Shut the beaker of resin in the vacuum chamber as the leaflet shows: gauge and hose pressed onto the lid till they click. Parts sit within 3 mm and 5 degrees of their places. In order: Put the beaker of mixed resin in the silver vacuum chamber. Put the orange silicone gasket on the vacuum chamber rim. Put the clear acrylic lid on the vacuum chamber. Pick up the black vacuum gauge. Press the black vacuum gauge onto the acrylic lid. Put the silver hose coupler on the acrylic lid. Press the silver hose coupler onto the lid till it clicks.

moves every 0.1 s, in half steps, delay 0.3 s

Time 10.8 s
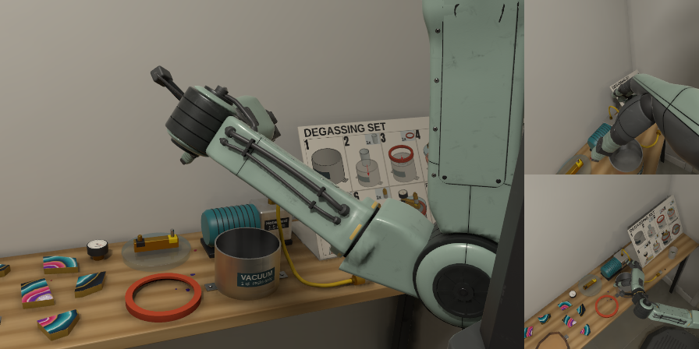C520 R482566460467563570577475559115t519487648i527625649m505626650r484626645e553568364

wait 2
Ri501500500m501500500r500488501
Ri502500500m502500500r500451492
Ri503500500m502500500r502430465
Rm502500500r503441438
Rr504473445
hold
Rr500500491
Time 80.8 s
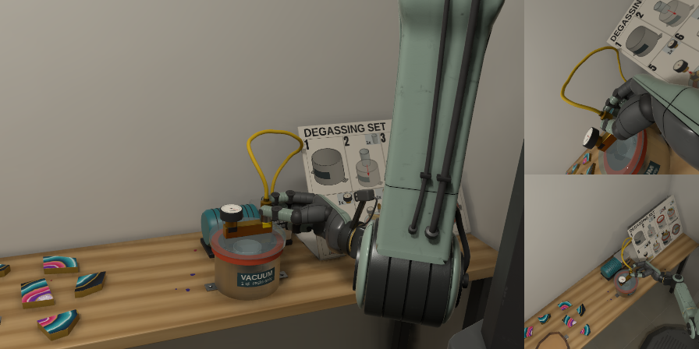C520 R504605476401503513514508599014t523537648i533569650m508571649r487552567e536569363

hold
R500494500
hold
Rt504537484i495482492
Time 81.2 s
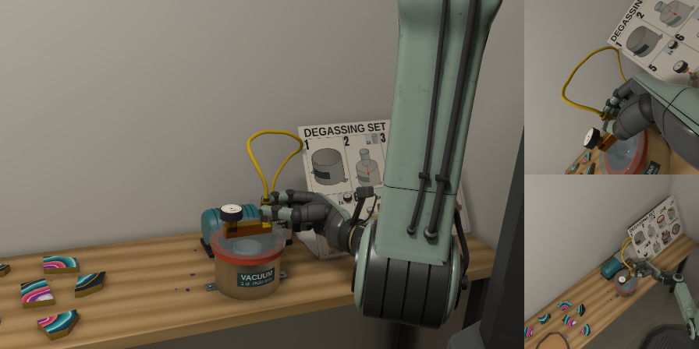C520 R504604476401504513514508599014t522537648i532569650m508571649r487552567e536569362

hold
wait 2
R502496499
hold
hold
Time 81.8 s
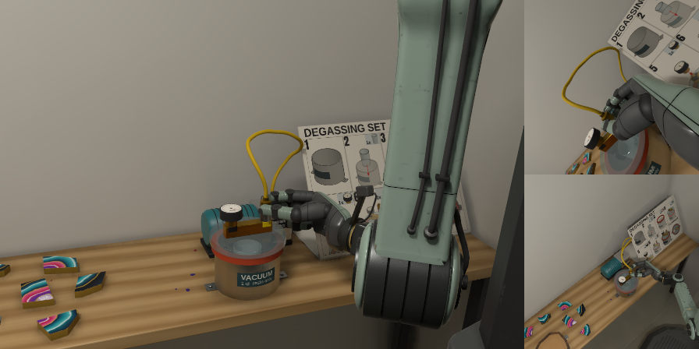C520 R504604476401504513514508599014t521537648i531569650m508571649r487552567e536569362

hold
R502502499
R502504499
R500502500
hold
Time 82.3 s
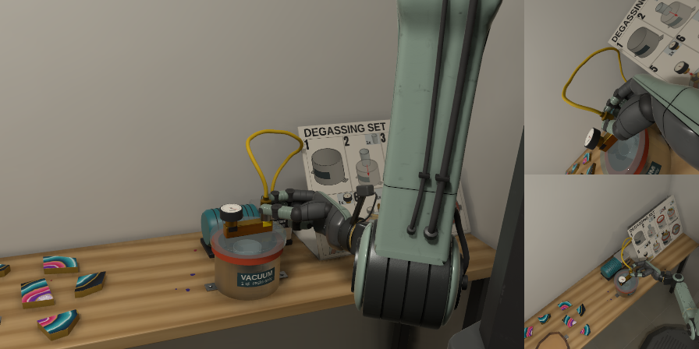C520 R504604476401504514514508599014t521537648i531569650m508571649r487552567e536569362

R500500500
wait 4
R499502498t505537485
hold
hold
Rt504528490i497486495m499488494
Rt501510497i499495498m500496498
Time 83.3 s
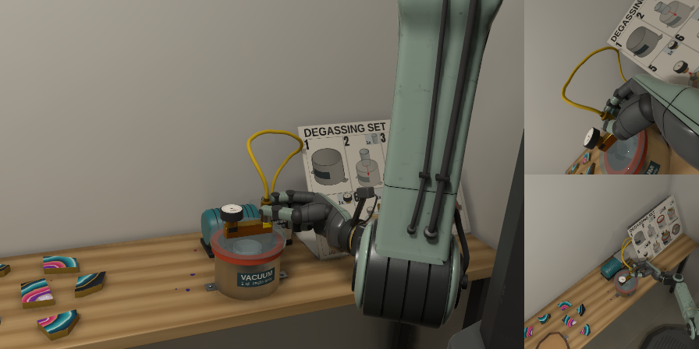C520 R504604476401504513514508599015t522537648i531570650m508572649r487552567e536569363

Rt500499500i500501500m501500500
Rm500501500
Rt500499500
R498500501i500501500m499500500
Rt500498500i500503500m500502500
R500500500t499494500i500509500m500507500r500498503
Rt498491500i500511500m500511500r500497507
Rt498494500i500510500r500497508
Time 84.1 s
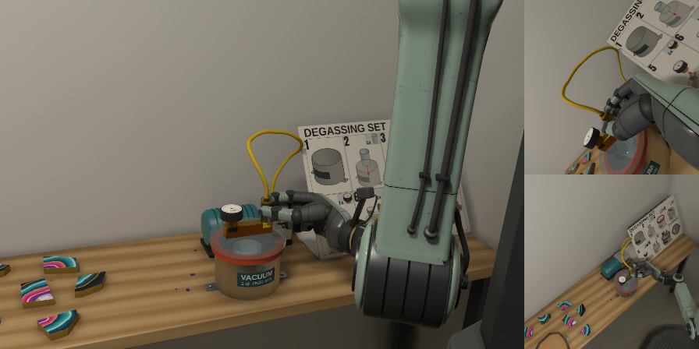C520 R504604476401504513514508599019t522534649i531572650m508574650r487552567e536569363

Rr500498507
Rt499500500r500499505
R502500499r500500504
R512498497
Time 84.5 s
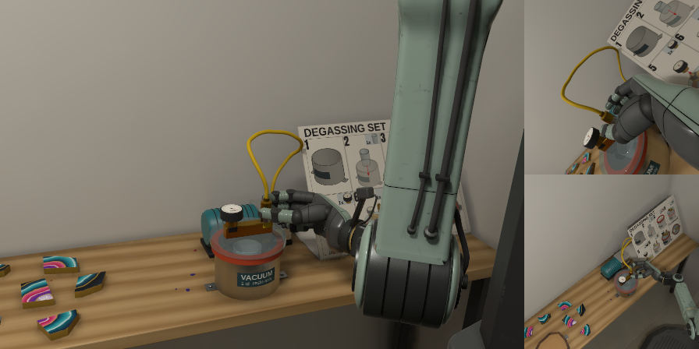C520 R504605476401504513514508599038t520527649i531584650m508584650r487549575e536569362

R528494496t500501500
R544490493
R558484488
R568474482
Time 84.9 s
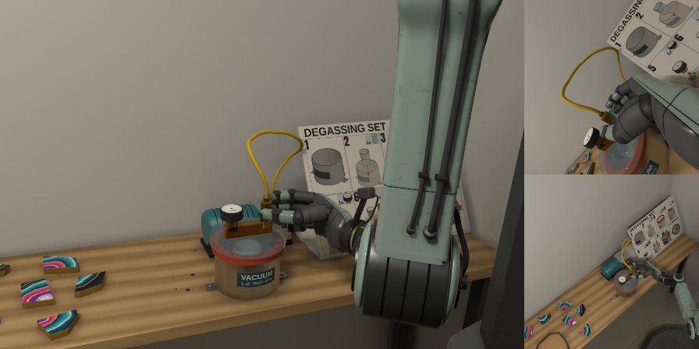C520 R506604476401504514514508599039t520527649i531585650m508585650r487548580e536569363

R570466478
R564466479
R554470481
R540478486
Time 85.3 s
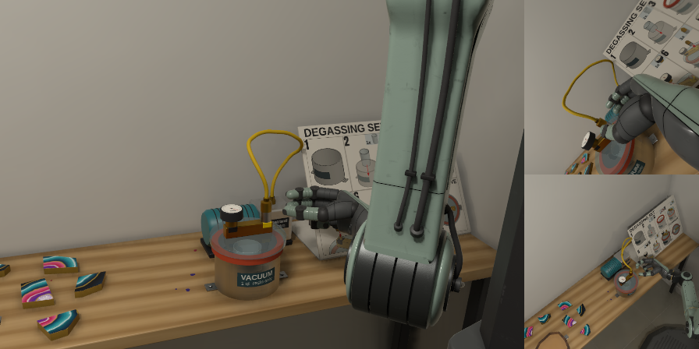C520 R522599472401504514514508599038t520528649i531585650m508585650r487548580e534569363

R527484491
R514492497
hold
hold
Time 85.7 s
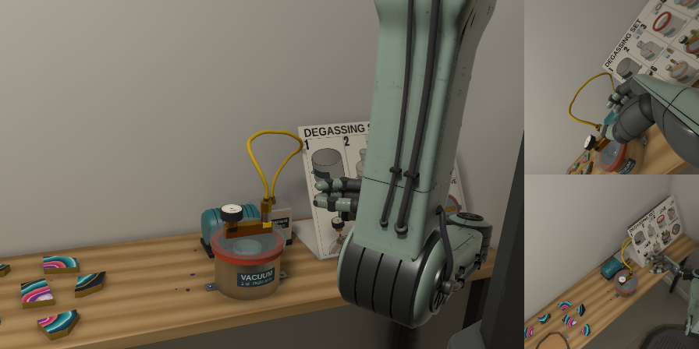C520 R531594469401504514514508599038t520528649i531585650m508585650r487548580e534569365

hold
hold
hold
hold
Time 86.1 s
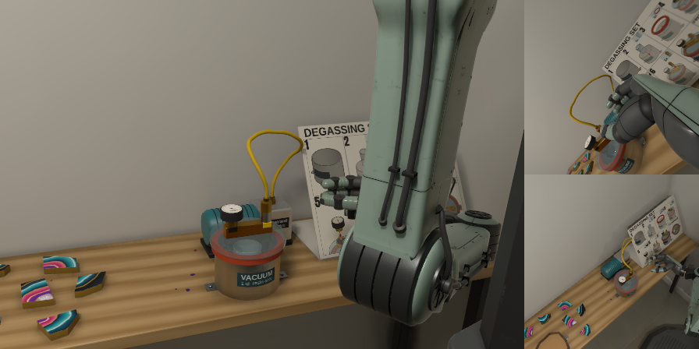C520 R532593469401504514514508599038t520528649i531585650m508585650r487548580e534569365

hold
hold
hold
hold
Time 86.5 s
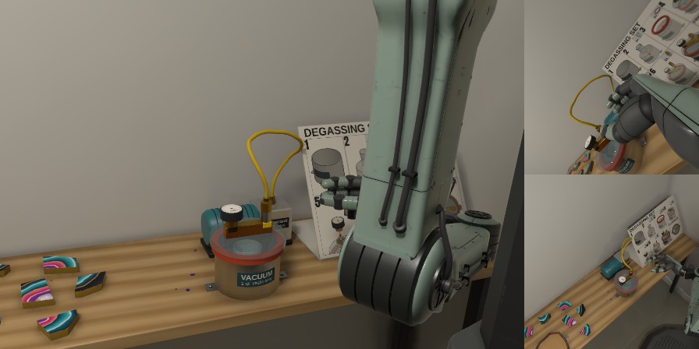C520 R532593469401504513514508599038t520528649i531585650m508585650r487548580e534569365

hold
hold
hold
hold
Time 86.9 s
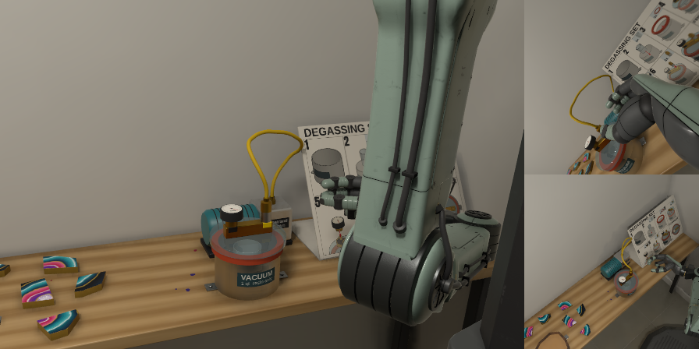C520 R532593469401504513514508599038t520528649i531585650m508585650r487548580e534569365

done
